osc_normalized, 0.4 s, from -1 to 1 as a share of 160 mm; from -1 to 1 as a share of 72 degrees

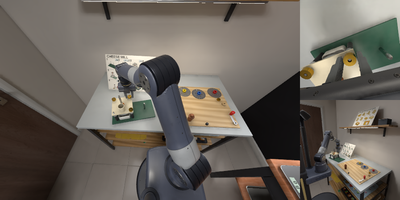R 487 320 123, 0 0 -100, 15 -99 0, 33. Base. Camera 16 157 680, 62 2 -78, 3 -100 0

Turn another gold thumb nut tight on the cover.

[-0.001, -0.002, 0.001, -0.003, -0.006, -0.311, 0.63, 0.000, 0.000, 0.000]
